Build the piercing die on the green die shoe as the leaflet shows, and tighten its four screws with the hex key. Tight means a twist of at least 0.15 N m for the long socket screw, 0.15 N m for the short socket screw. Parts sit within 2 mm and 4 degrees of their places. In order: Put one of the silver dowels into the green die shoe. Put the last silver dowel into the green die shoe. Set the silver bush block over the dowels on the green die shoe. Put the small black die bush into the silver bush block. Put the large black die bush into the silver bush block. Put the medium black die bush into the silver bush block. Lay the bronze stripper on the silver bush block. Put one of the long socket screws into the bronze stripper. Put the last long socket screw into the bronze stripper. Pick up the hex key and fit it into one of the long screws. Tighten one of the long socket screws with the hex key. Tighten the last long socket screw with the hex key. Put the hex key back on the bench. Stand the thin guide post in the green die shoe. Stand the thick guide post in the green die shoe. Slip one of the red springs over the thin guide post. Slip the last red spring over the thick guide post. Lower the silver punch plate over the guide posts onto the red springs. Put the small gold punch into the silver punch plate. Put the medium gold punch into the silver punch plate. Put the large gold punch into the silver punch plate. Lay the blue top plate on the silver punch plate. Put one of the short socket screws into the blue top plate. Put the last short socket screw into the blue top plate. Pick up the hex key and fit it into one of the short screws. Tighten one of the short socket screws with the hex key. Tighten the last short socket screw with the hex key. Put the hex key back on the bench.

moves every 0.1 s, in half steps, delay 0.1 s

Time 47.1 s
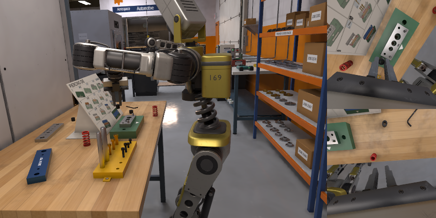C514 R481550624500600500492500600020e550511640 L445569541496598519598500519017e436506460

L534562550502500500500
L519554531
L507544513
L500524502
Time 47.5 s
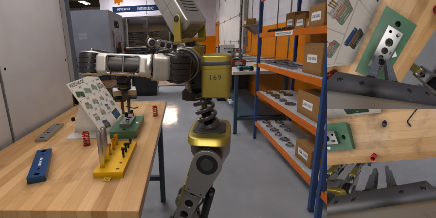C514 R481550624500600500492500600020e550512640 L450581548496598520598500519017e436513469

L500508500
hold
hold
L500508500
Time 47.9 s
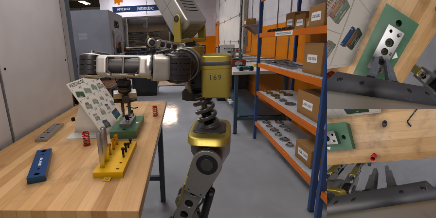C514 R481550624500600500492500600020e550512640 L450582548496598520598500519017e436513469

L500514498
L498516498498500500500
L498514500
L500516502
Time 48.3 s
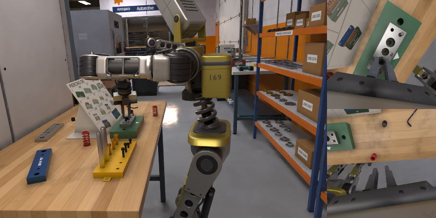C514 R481550624500600500492500600020e550512640 L449585548496598519598500519017e436515469

L502516500
L500510500
L500504500
hold
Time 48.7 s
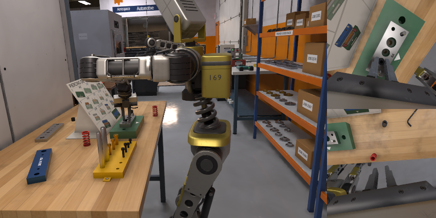C514 R481550624500600500492500600020e550512640 L450588548496598519598500519017e436516470

hold
R486514503500500500522 L500500500500500500511
R473530508500498500500 L500496500
R459546511500496500500 L500480498e500482498
R452556513500496500500 L498460492e500470490
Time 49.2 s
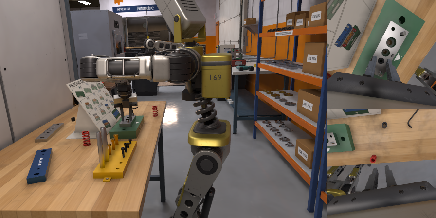C514 R477554625500600500491500600020e546509640 L450587548496598519598500519028e436515469

R444564514500496500500 L495452466500494500500
R438570516500494500500 L490456437498488498500
R434568515500494502500 L483460416495482497500
R436570514500494502500 L483470403495480497500
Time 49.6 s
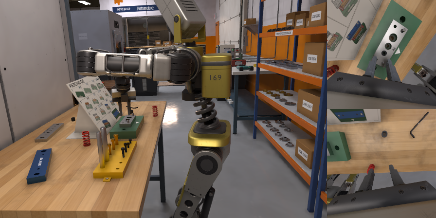C514 R465568628501600500487500599042e534507640 L448577539495598518597500525028e436509457

R436570516 L482472400495480497500e513476401
R438570516500496502500 L481474398495480495500
R444564514500494502500 L481474398495480495500
R450556513 L481474398495480497500
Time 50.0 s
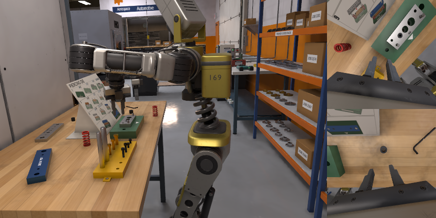C514 R452584632501600500484500599042e519509637 L444571517495599514592499539028e440505436

R459542509500496502500 L481472398493480497500
R473528506 L481472398493480495500
R486514503 L481474398495480495500e555496416
L481474398495480497500
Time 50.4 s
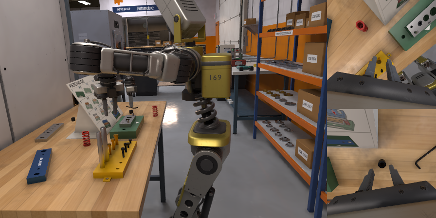C514 R444592634500600500481500598042e512512635 L440565495496599510585498553028e450505416

R498500500 L483472397493478497500
L483472397493478495500
L481474398495480495500
L480472398495480497500
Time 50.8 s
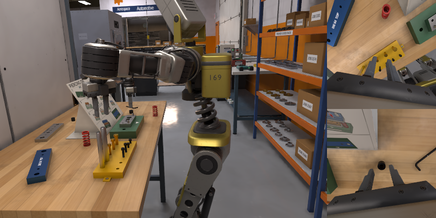C514 R444592634500600500481500598042e511512635 L436559473497600506576498565028e465507400

L480472398493480497500
L482472400493480497500
L483476405493482497500
L485478415495484497500
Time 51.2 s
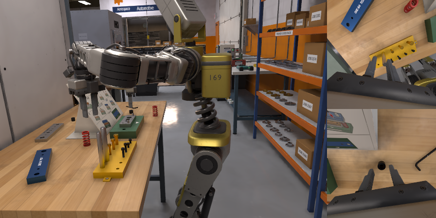C514 R444592634500600500481500598042e511512635 L433553452499600503565499576028e477512392

L488482435495486497500
L490488453496490499500
L494494475
hold
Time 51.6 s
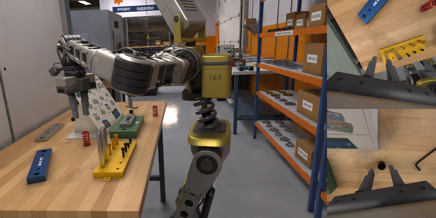C514 R444592634500600500481500598042e511512635 L430550439500600500558500581028e481513390

hold
hold
R500516500
R500532500
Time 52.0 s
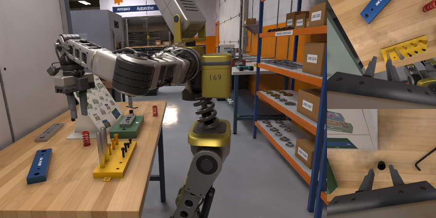C514 R444593634500600500481500598042e511512635 L430550438500600500558500581028e481513390

R500538502
R500532502
R500518500
hold
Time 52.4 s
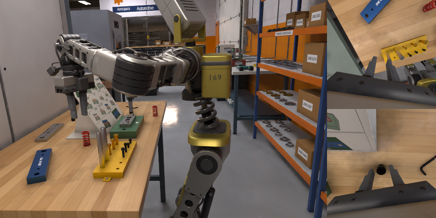C514 R444600634500600500481500598042e510515634 L430550438500600500558500581028e481513390

hold
R502500500500500500460
R502500500500500500460
R500500500500500500472
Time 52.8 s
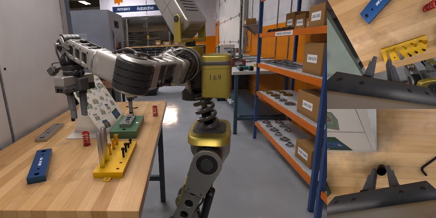C514 R444600634500600500481500598025e510515634 L430550438500600500558500581028e481513390

hold
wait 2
R501480496
R501462487e509478502
R504454462e504474501
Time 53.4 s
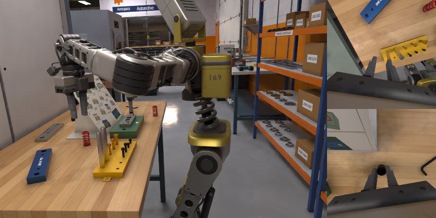C514 R444597633500600500481500598025e511513635 L430550439500600500558500581028e481513390

R506460435e502478500
R508468414e500480498
R509472404e490480494
R509474402e486478491
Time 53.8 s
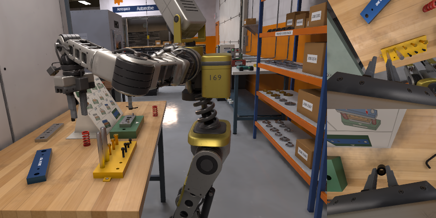C514 R445589618500600501481499598025e511508634 L430550439500600500558500581028e481513390

R509474402
R509476400
R509476400
R511476401
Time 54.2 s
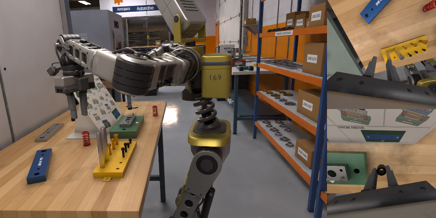C514 R447583597500600501481499598025e505504631 L430550438500600500558500581028e481513390

R511474401e459476470
R509474402e453476463
R508478404e452478459
R510494414
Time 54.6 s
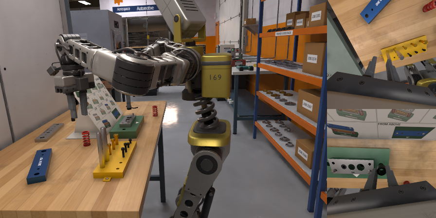C514 R449578575500600501481499598025e495500623 L430550438500600500558500581028e481513390

R507510429
R503528456
R500534484
R502522498
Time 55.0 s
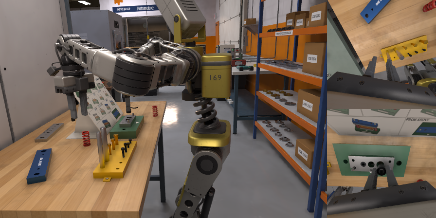C514 R450581562500600500481500598025e488501618 L430550438500600500558500581028e481513390

hold
R500500500
hold
hold
R500506500
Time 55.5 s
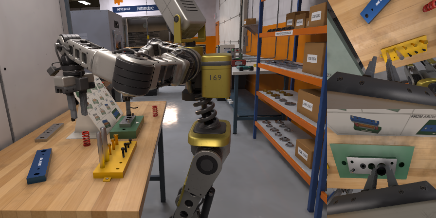C514 R450583562500600500481500598025e488502618 L430550438500600500558500581028e481513390

R500514500
R500516500
R500514500
R500514500
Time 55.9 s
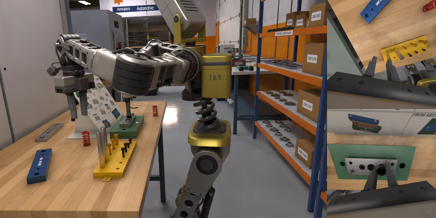C514 R450586562500600500481500598025e487503618 L430550438500600500558500581028e481513390

R500514500
R500508500
hold
R500500500
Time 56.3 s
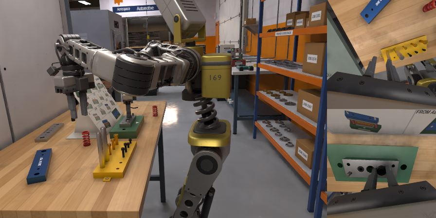C514 R450588562500600500481500598024e487505618 L430550438500600500558500581028e481513390

hold
R500500500500500500511
hold
R500498500
R500482500
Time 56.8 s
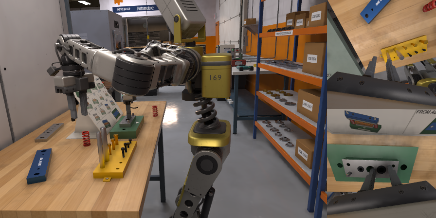C514 R450588562500600500481500598035e487505618 L430550438500600500558500581028e481513390

R503462497e509474502
R520456487
R535460480
R540476477
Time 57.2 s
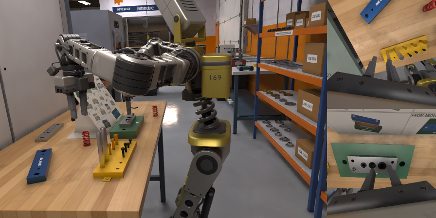C514 R453581561500600500481500598035e489499618 L430550438500600500558500581028e481513390

R532492479
R520500487
hold
hold
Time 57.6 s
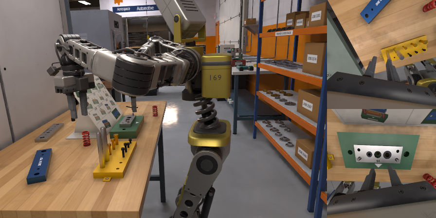C514 R459579557500600500481500598035e489498618 L430550438500600500558500581028e481513390

hold
B500500501
B500500505
B500500512
B500500518
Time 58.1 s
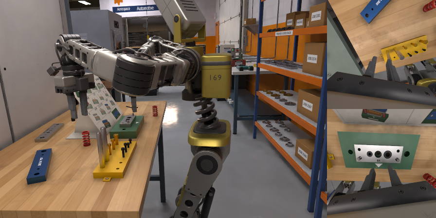C514 R458579556500600500480500598035e487498617 L431550437500600500558500582028e483513389

B500500524
R500500498 B500500530
B500500536
L502500498 B500500541
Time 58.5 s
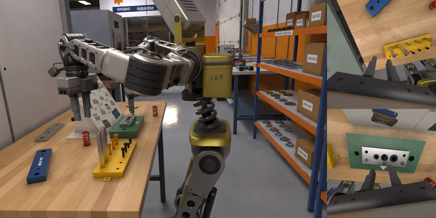C514 R455579550500600500472500596035e478498612 L437550429500600500551500586028e493513385

B500500547
L500500500500498500500 B500500552
L500500500 B500500557
B500500561
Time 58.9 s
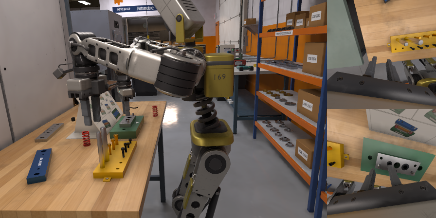C514 R450579538500600500459500591035e463498602 L450550416500600500537500593028e513513380

B500500565
B500500569
B500500573
R500500498 B500500576
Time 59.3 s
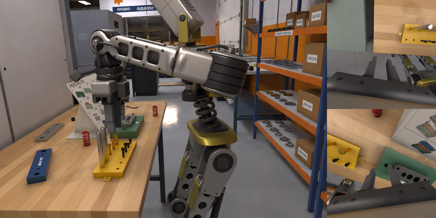C514 R446579520500600500441500581035e445498585 L470550400500600500518500598028e540514378

B500500579
L502500500 B500500581
B500500583
B500500584
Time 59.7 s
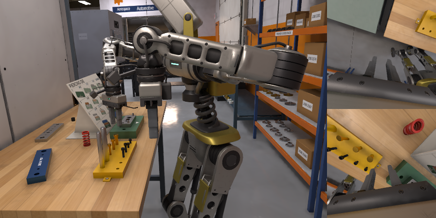C514 R446579497500600500424500565035e430498560 L499550387500600500494500600028e572514383

B500500585
B500500585
B500500586
B500500585
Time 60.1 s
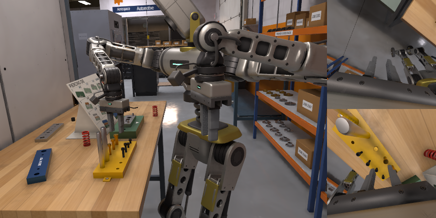C514 R452579475500600500410500543035e420498531 L531550382500600500468500595028e603514396

B500500584
B500500583
B500500582
B500500579
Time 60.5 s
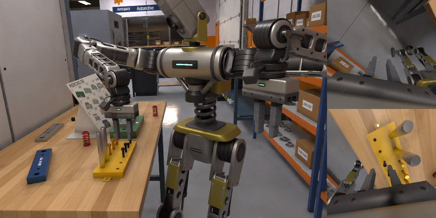C514 R463579454500600500402500519035e418498501 L563550384500600500445500584028e630514416

B500500576
B500500574
B500500570
B500500566
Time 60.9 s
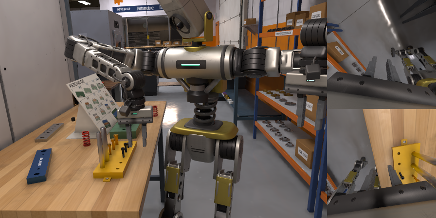C514 R478579439500600500400500496035e423498475 L591550394500600500428500569028e648514439

B500500562
B500500558
L500500498 B500500553
R498500500 B500500548
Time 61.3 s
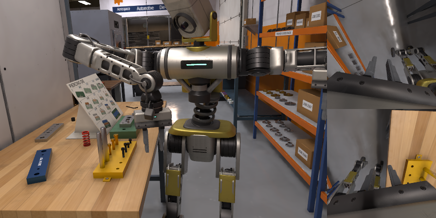C514 R492579430500600500402500478035e431498455 L611550406500600500416500555028e658514460

B500500543
L498500500 B500500537
B500500531
B500500525
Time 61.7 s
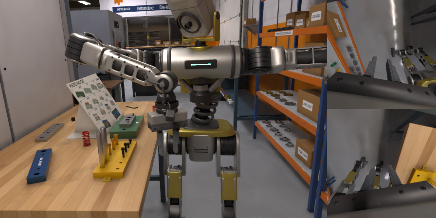C514 R501579425500600500406500466035e438498444 L623550415500600500410500544028e663514474

B500500519
B500500513
R498500500 L500500498 B500500507
B498500502
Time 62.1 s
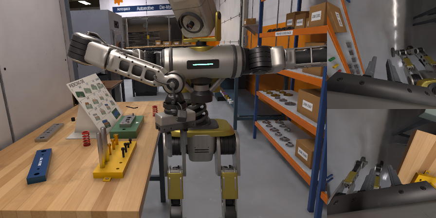C514 R506579423500600500408500461035e440498440 L628550420500600500408500539028e664513480

B492500500
R500500502 B483500500
B473500500
B465500500
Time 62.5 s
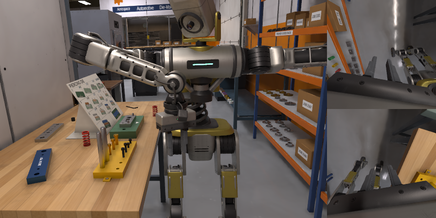C514 R506579428500600500408500461035e441498446 L628550424500600500408500539028e665513486

B457500501
L498498500500502500500 B450500501
B444500500
L500498502 B439500500
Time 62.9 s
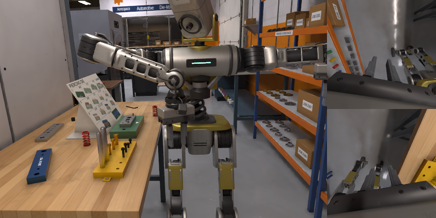C514 R507579447500600500408500461035e442498467 L629550444500600500408500540028e666513507

B435500500
B432500500
B431500500
B430500501
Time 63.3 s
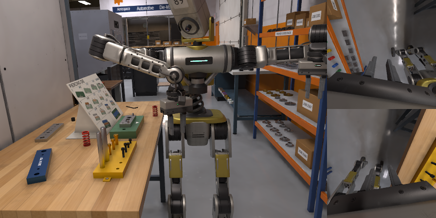C514 R509579476500600500408500461035e444498496 L631550473500600500408500540028e668513536

B431500501
B432500500
B436500500
B440500500
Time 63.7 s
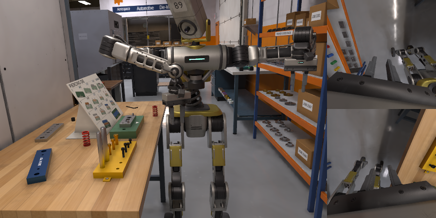C514 R511579506500600500408500461035e445498525 L633550503500600500408500540028e669513566

B445500500
B451500500
B458500500
L500502498 B466500500
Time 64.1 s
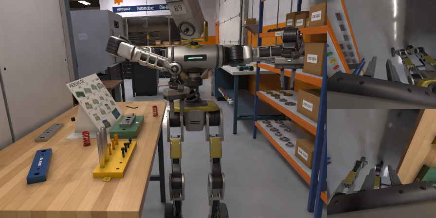C514 R512579529500600500408500461035e446498547 L634550526500600500408500540028e670513587

B475500500
B484500501
B493500500
B498500495
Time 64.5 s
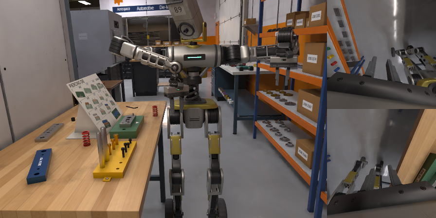C514 R513579539500600500408500461035e447498555 L635550536500600500408500540028e671513595

B500500483
B500500470
R498500500 B500500457
R498500500 L498500498 B500500445
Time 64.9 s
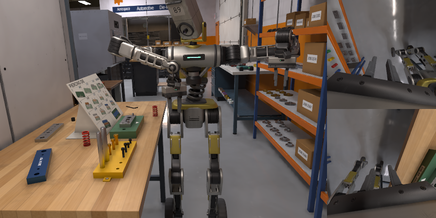C514 R507579540500600500406500466035e442498563 L629550530500600500411500545028e668513585

R498500500 B500500436
B500500430
B500500426
B500500425
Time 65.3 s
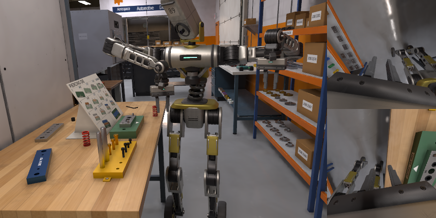C514 R491579549500600500401500486035e431498585 L608550515500600500422500562028e657513559

B499500427
B500500431
B500500437
R500500500 B500500446
